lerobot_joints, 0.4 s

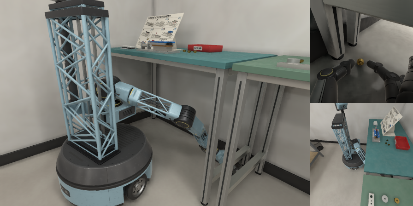R joints 66 104 42 64 18 -65 37, 632 -713 35, 16 -89 -42, -97 -22 11, 33, tips 0 -30 176, 30 126 155, 0 26 178, -30 123 159. Torso joints 10. Base. Camera -627 -881 951, 75 57 -35, 61 -80 1
{"j1.pos": 66.1, "j2.pos": 104.5, "j3.pos": 42.4, "j4.pos": 63.6, "j5.pos": 18.3, "j6.pos": -65.2, "j7.pos": 37.5, "grip.pos": 21, "thumb_x.pos": 0.0, "thumb_y.pos": -30.1, "thumb_z.pos": 176.1, "index_x.pos": 30.3, "index_y.pos": 126.5, "index_z.pos": 155.0, "middle_x.pos": 0.0, "middle_y.pos": 25.8, "middle_z.pos": 177.9, "ring_x.pos": -30.3, "ring_y.pos": 122.7, "ring_z.pos": 158.8, "t1.pos": 9.7, "forward.pos": 0.0, "left.pos": 0.0, "turn_left.pos": 0.0}

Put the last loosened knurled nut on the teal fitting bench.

{"j1.pos": 66.0, "j2.pos": 104.8, "j3.pos": 42.3, "j4.pos": 62.6, "j5.pos": 18.3, "j6.pos": -64.6, "j7.pos": 37.4, "grip.pos": 23, "thumb_x.pos": 0.0, "thumb_y.pos": -30.4, "thumb_z.pos": 176.0, "index_x.pos": 30.3, "index_y.pos": 126.6, "index_z.pos": 154.9, "middle_x.pos": 0.0, "middle_y.pos": 27.9, "middle_z.pos": 177.9, "ring_x.pos": -30.3, "ring_y.pos": 126.7, "ring_z.pos": 154.8, "t1.pos": 9.7, "forward.pos": 0.0, "left.pos": 0.0, "turn_left.pos": 0.0}
